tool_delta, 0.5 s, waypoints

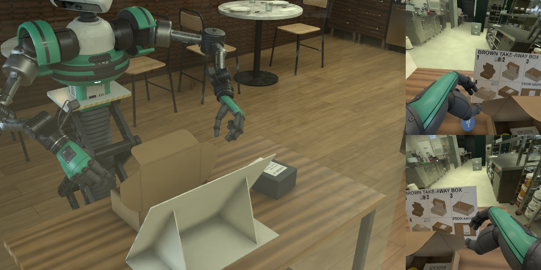R -256 649 1062, 61 75 28, 42 -1 -91, 28, tips 15 26 125, 23 68 125, 6 68 125, -10 40 66, -21 39 60. L 68 658 1332, -38 75 -55, -82 0 57, 28, tips 15 -25 124, 24 -68 125, 6 -68 125, -10 -40 66, -21 -39 59. Base. Camera 888, 0 44 90, 100 0 0

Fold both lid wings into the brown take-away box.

R503494544501500499487t500507498i500496499m500496500r500500498l500500498 L500506545500500500486t501492499i500504499m500504499r500500499l500500500 B500500500
